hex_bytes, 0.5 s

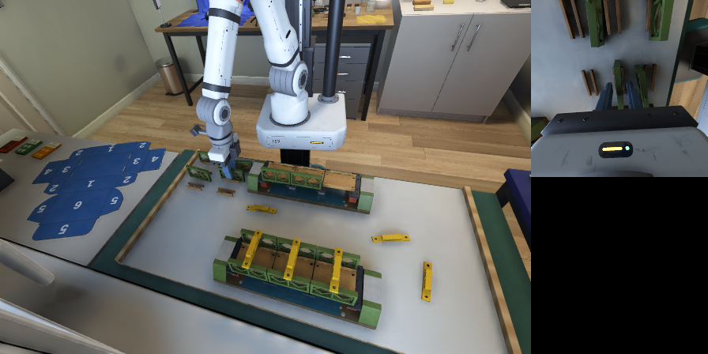R -166 549 569, 0 100 0, 31 0 95, 25. Camera 599, -7 72 70, 100 10 0

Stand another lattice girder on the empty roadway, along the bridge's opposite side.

8007FE81A800800800FFF
